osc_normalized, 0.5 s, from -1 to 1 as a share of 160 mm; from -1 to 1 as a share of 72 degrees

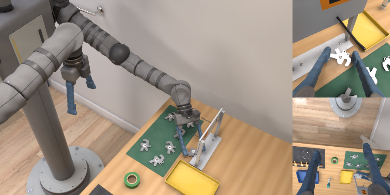R 399 -115 292, 0 0 -100, -7 100 0, 124. L 809 31 22, 47 -51 -72, -77 -63 -6, 63. Camera 879 -654 965, -28 66 -70, 92 40 1

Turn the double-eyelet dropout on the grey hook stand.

[0.000, 0.000, 0.000, 0.000, 0.000, 0.000, -1.00, -0.001, 0.008, 0.005, -0.030, 0.001, 0.233, 0.02]
